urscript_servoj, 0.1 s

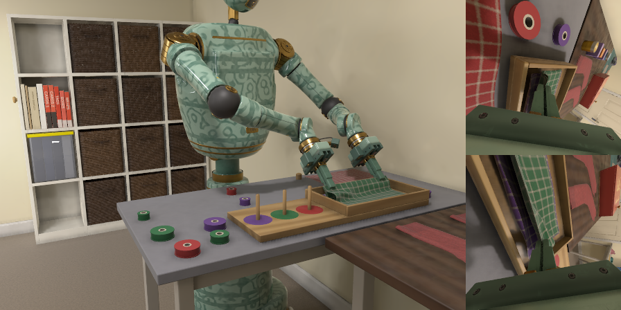R joints 66 10 -102 85 48 -100 48, 525 -42 842, 68 -19 -71, 69 -18 70, 2. L joints 39 32 -58 92 33 -61 -30, 571 153 840, 67 -17 -72, 70 -18 69, 2. Torso joints 369. Base. Camera 1175 -952 1155, -75 63 -20, 64 76 -2
servoj([1.1544, 0.1768, -1.7729, 1.4873, 0.8304, -1.7475, 0.8422]) # right
rq_move(250) # right
servoj([0.6847, 0.5557, -1.0049, 1.6067, 0.5718, -1.0672, -0.5197]) # left
rq_move(250) # left
set_torso([0.369])
set_base([0.000, 0.000, 0.0000])

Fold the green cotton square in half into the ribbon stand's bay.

servoj([1.1368, 0.1702, -1.7850, 1.4814, 0.8027, -1.7522, 0.8629]) # right
rq_move(255) # right
servoj([0.6631, 0.5597, -1.0055, 1.6097, 0.5275, -1.0439, -0.5108]) # left
rq_move(246) # left
set_base([0.000, 0.000, -0.0001])
